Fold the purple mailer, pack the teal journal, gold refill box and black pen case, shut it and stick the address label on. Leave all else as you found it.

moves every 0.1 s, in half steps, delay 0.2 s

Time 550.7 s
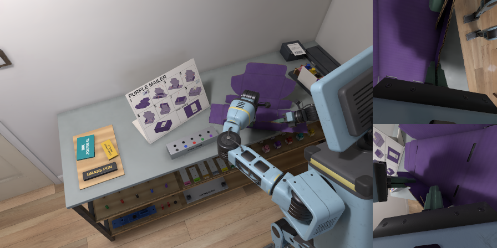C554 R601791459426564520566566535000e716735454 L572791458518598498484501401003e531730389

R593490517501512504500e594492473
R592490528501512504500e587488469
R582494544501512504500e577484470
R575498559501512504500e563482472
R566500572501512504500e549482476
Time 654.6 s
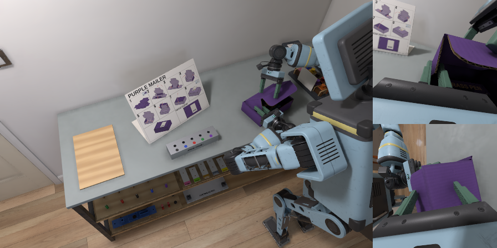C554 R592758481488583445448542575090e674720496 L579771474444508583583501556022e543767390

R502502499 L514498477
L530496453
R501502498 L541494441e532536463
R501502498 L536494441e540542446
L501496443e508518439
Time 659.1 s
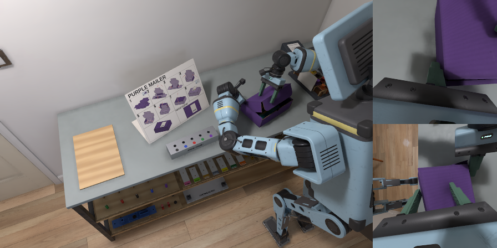C554 R590764478477590463443518580070e679722497 L570789498561574527540500408000e539753407

R499524502524500516500
R497516505514500510500
R497508505506500505500
hold
hold
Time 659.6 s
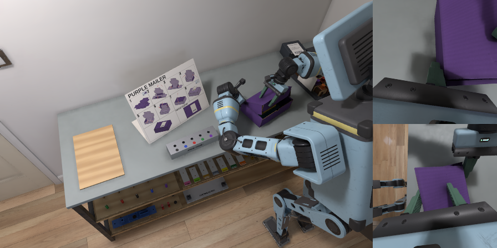C554 R590768478465591479442497581059e685724499 L570789498561574527540500408000e539753407

R501514502511500507500
R503524497521502512500
R505528496521502512500
R505528496516500510503
R505528494506500505500
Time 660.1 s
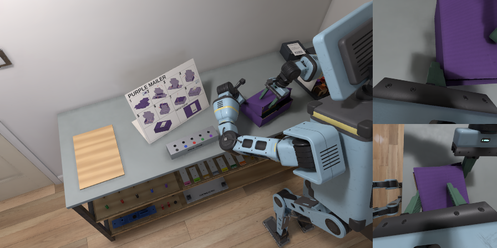C554 R591771478459591488443485581059e688725500 L570789498561574527540500408000e539753407

R506526494498500499517
R509522489486500490500
R510516486481500485523
R515516481478500484500
R515516481479500486508
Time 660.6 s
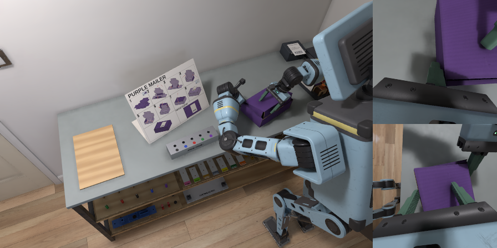C554 R592775475459590487443486581087e690728500 L570789498561574527540500408000e539753407

R510520484484500488500
R506524492491500492500e495506497
R505524494497500497500
R503520497
R501514498499500498500
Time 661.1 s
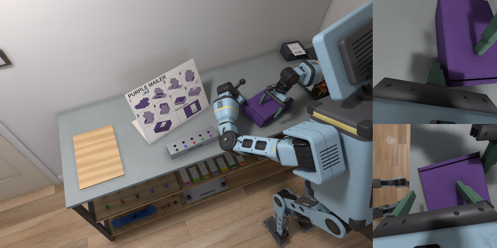C554 R595779472467591476442500581102e689730499 L570789498561574527540500408000e539753407

hold
hold
R503474497 L470472499
R504436505496498499486 L448440495498500501500
R498420547498496515500 L465410494495500506500e470452505
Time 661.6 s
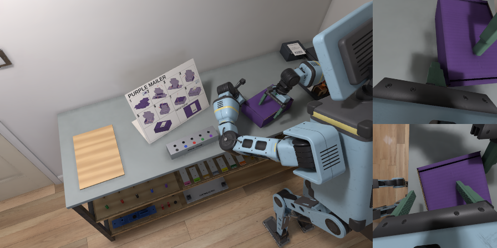C554 R595780472466591478442498582102e689730499 L570789498561574526540500408000e539753407

R500434588499492530472 L501396489491498513500e472448511
R508448615503492537500 L519388486489496518500e478446515
R519460622509494537460 L522394476488494521500e482448516
R527472621514496533500 L524406457484488528500e481448512
R535482621520500530460 L527430437479482534500
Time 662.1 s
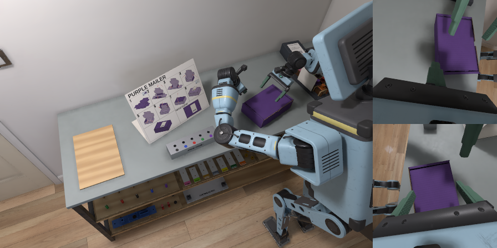C554 R596763491449582476440485578102e699726502 L566763495553582523542499409000e532742409

R545488620523502526468 L520482421478476538500
R555494617524502524472e567506494 L512530417481472535500
R563502615527504521500 L506536444488482522500
R568508611530506516490 L502516479
R575512607531508513500
